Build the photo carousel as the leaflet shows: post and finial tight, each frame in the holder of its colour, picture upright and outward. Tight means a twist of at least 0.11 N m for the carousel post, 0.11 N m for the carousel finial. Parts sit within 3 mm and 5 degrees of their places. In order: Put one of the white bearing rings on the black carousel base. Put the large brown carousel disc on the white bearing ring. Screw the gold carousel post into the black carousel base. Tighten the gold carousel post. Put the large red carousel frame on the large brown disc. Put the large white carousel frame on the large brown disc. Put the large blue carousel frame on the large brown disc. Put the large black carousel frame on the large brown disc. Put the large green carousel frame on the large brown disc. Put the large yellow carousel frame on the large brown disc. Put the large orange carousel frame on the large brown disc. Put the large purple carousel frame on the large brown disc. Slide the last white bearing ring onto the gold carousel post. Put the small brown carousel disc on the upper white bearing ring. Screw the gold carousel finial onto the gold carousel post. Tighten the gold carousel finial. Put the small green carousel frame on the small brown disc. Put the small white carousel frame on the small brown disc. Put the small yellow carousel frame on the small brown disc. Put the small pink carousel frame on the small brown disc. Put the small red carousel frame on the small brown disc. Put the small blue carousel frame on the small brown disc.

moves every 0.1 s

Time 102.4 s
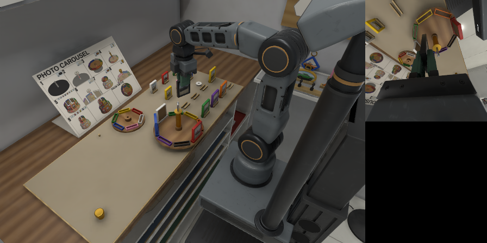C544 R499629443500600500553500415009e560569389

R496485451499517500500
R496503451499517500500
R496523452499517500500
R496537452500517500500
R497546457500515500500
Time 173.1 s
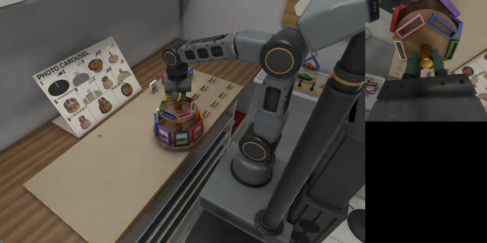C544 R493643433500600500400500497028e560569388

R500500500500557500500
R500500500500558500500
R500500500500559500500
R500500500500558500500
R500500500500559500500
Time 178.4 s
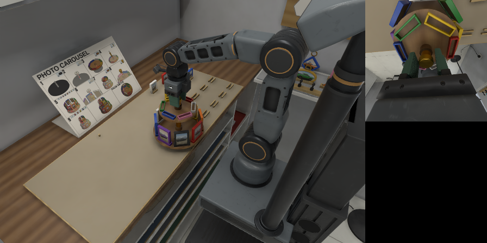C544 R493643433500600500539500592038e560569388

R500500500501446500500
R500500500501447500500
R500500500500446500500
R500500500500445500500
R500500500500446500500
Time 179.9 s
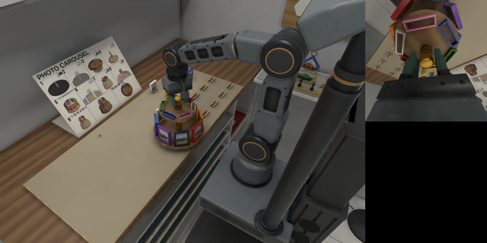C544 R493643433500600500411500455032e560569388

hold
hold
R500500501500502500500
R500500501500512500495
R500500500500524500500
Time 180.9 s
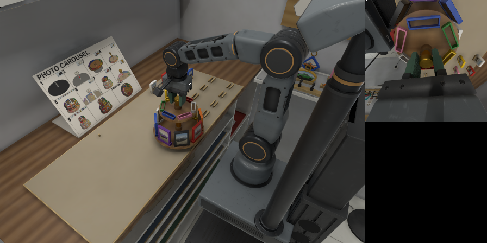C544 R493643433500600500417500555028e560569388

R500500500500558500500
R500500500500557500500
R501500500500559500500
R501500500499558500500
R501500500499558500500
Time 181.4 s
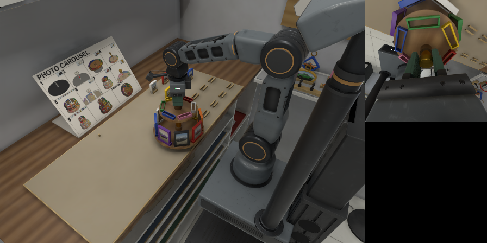C544 R493643433500600500506500600028e560569388

R501500500499558500500
R501500500499559500500
R501500500499559500500
R501500500499558500500
R500500500499557500500
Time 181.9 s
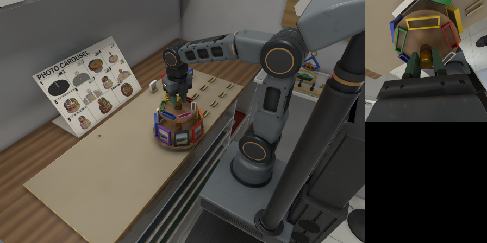C544 R493643433500600500589500545028e560569388

R500500499499558500500
R500500499500558500500
R500500500500558500500
R500500500500558500500
R500500500500559500500
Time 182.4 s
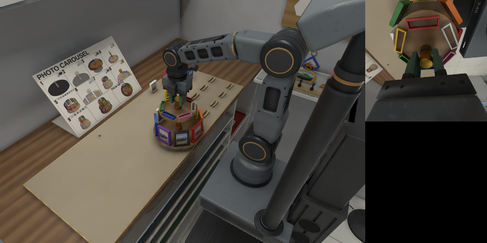C544 R493643433501600500584500445028e560569388

R500500500500558500500
R500500500500558500500
R500500500500558500500
R500500500500554500500
R500500500500535500500
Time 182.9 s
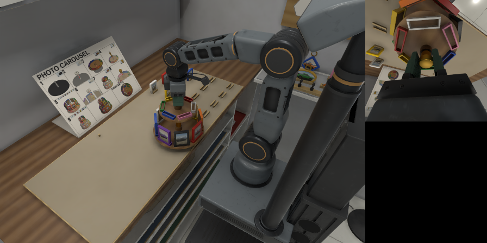C544 R493643433501600500499500400028e560569388

R500500500500514500500
hold
hold
R500500500500511500500
R500500500500521500500
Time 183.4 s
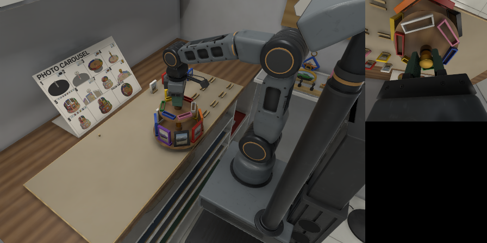C544 R493643433500600500484500401028e560569388

R500500500500517500500
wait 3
R500500500500500500514
R500500500500500500511
hold
hold
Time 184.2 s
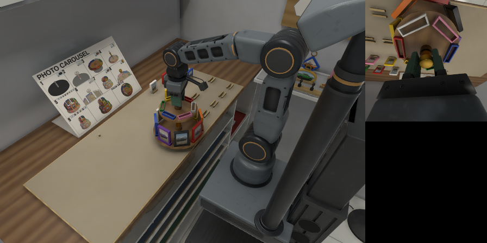C544 R493643433500600500474500403028e560569388

hold
hold
R500500500500494500500
R500500500500484500500
R500500500500471500500
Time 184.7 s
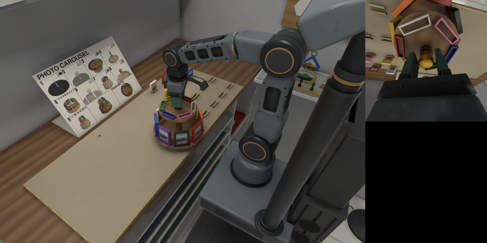C544 R493643433501600500484500401039e560569388

R500500500500458500500
R500500500500450500500
R500500500500447500500
R500500500500447500500
R500500500500447500500
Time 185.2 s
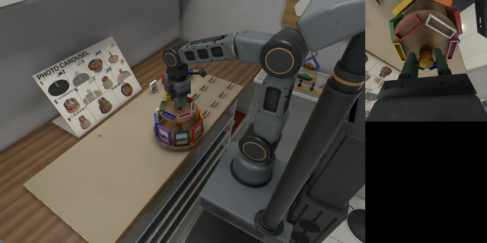C544 R493643433500600500564500423039e560569388

R500500501500447500500
R500500501500446500500
R500500500500446500500
R500500500500447500500
R500500500500447500500
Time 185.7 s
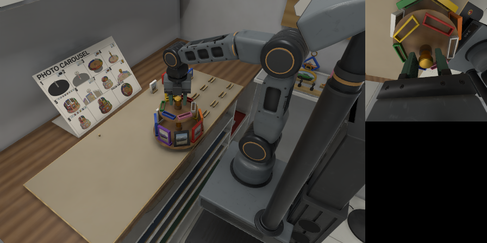C544 R493643433500600501600500509039e560569388

R500500500500447500500
R500500500500446500500
R500500500500446500500
R500500500500447500500
R500500500500447500500
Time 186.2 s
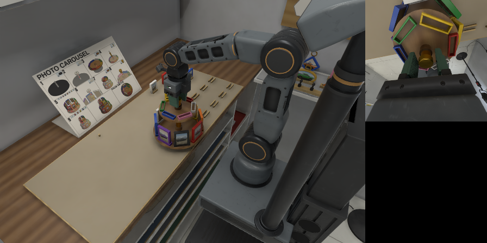C544 R493643433500600500550500587039e560569388

R500500500500447500500
R500500500500447500500
R500500500500452500500
R500499500500463500500
R500499500500476500486
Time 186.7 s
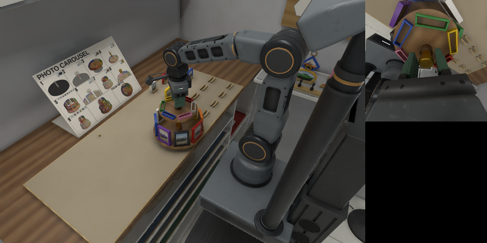C544 R493643433500600500467500594039e560569388

hold
hold
hold
hold
hold
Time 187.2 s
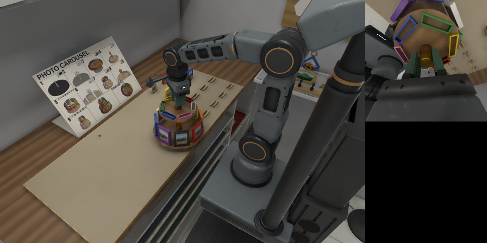C544 R493643433500600500458500591028e560569388

hold
R500500500500500500495
R500500500500505500500
R500500500500516500500
R500500500500530500500
R500500500500543500500
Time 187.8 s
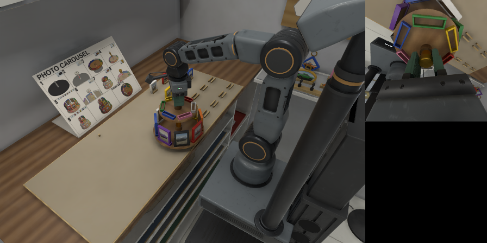C544 R493643433500600500487500599028e560569388

R500500500500551500500
R500501500500554500500
R500501500500555500500
R500501500500554500500
R500501500500554500500
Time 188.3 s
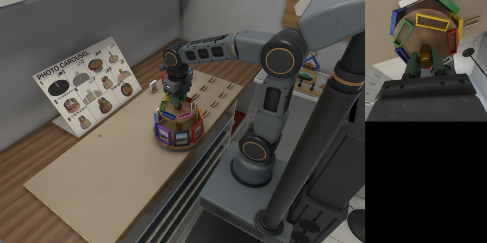C544 R493643433500600500574500567028e561569388

R500501500500555500500
R500501500499554500500
R500501500499554500500
R500501500499554500500
R500501500500554500500
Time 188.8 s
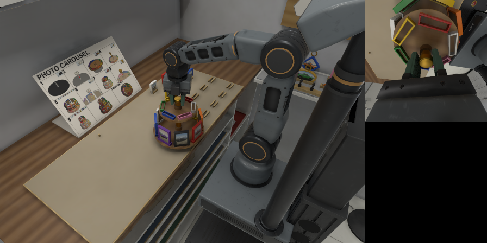C544 R493643433500600500597500476028e560569388

R500501500500555500500
R500501500500555500500
R500501500499554500500
R500501500499554500500
R501501500499550500500
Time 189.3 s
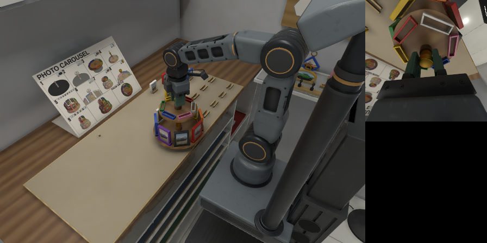C544 R493643433500600500535501406028e560569388

R501501500500543499500
R501501500499534499500
R501501500499528500500
R500500500500524500500
R500500500500519500500
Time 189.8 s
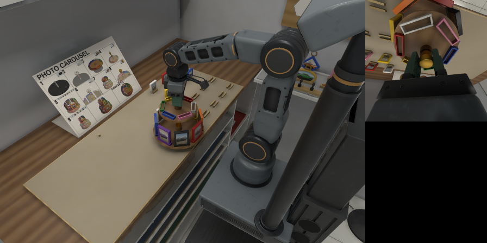C544 R493643433500600500482500402029e560569388

R500500500500513500500
hold
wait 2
R500500500500501500517
hold
hold
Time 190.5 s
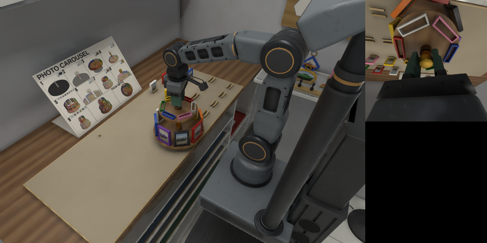C544 R493643433500600500474500403030e560569388

hold
hold
hold
R500496500
R500490500
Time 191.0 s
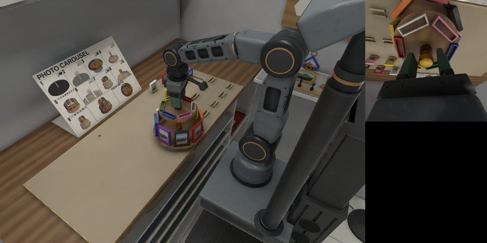C544 R493642433500600500473500404045e560569388

R500485500500496500500
R500485500500487500500
R499488500500476500500
R500492500500465500500
R500496500500457500500
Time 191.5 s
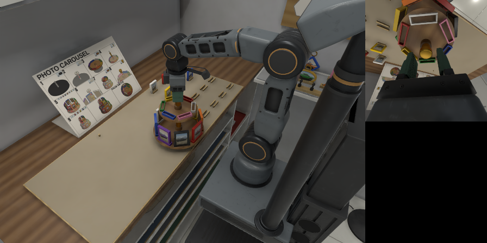C544 R493636433500600500513500401045e562569387

R500497501500454500500
R500496501500454500500
R500496500500454500500
R500496500500454500500
R500497500500454500500
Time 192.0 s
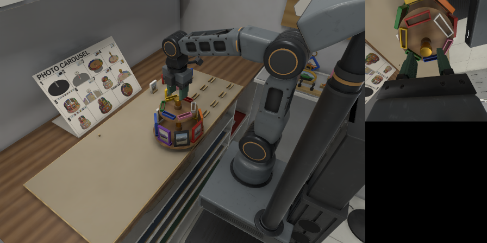C544 R493634433500600500582500443045e562569387

R500497500500454500500
R500496500500455500500
R500496500500454500500
R500496500500454500500
R500496500500453500500
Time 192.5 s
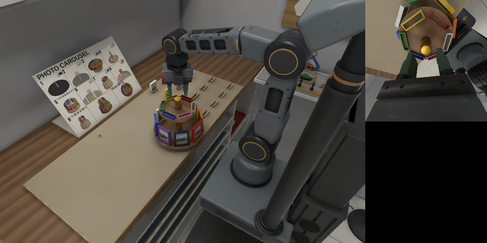C544 R493632433500600500598500522045e562569387

R500496500500454500500
R500497500500456500500
R500497500500462500500
R500498500500470500500
R500498500500478500500
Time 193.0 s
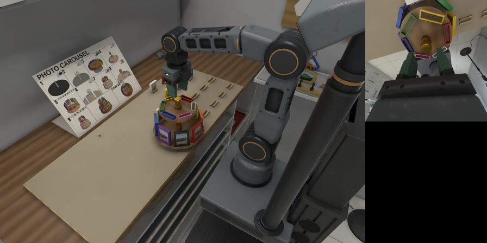C544 R493631433500600500562500578045e562569387

R500499500500487500500
R500499500500494500500
hold
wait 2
B500500502
B498500507
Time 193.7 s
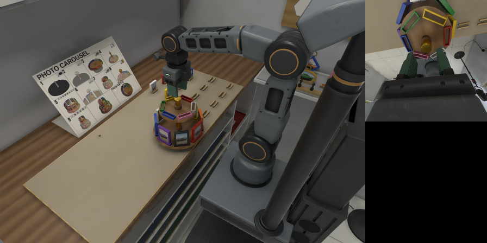C544 R493630433500600500555500583045e562569386

B496500515
B494500523
B492500531
B489500539
R500500499 B487499546
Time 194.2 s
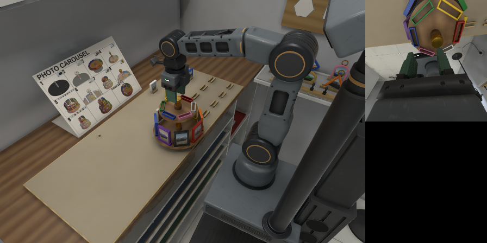C544 R492631424500600500548500588045e565569384

B486499553
B484499559
B483499563
B481499569
B480499574
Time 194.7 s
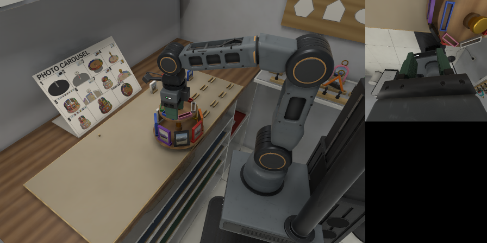C544 R492631401500600500528500596045e572569378

R500500500 B478498579
B478498582
B477498584
R500500500 B476498585
B476498586
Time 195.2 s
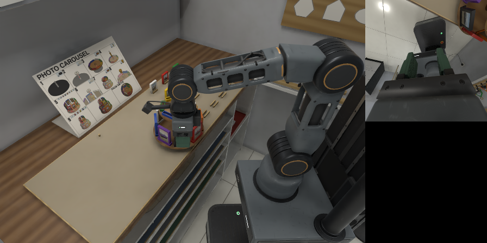C544 R500631371501600500499500600045e583569373

B476498589
B476498587
B476498586
B477498585
B478498581
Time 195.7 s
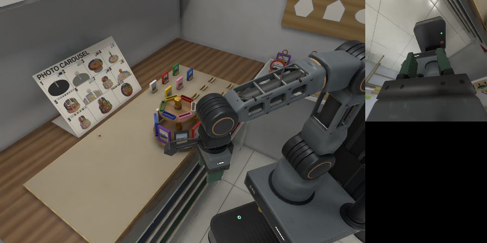C544 R518631343500600500467500594045e596569371

B479498577
B479498574
B481498570
B482498566
B484498559
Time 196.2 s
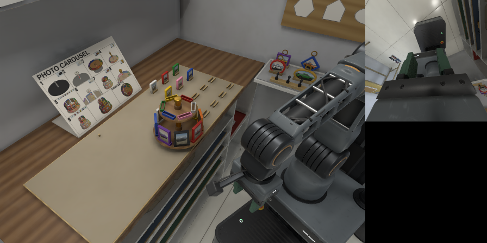C544 R539631325500600500443500582045e607569372

B485499552
B486499547
B489499541
B491499534
R499500500 B493499526
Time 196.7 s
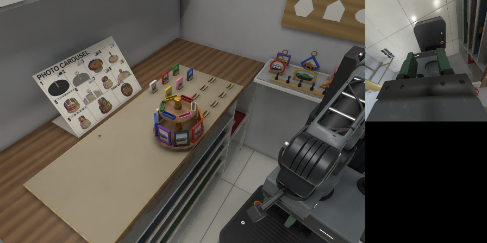C544 R554631317500600500431500572045e614569375

B495499518
B498499510
R498500500 B498499503
R499500500 B496499493
B492499482
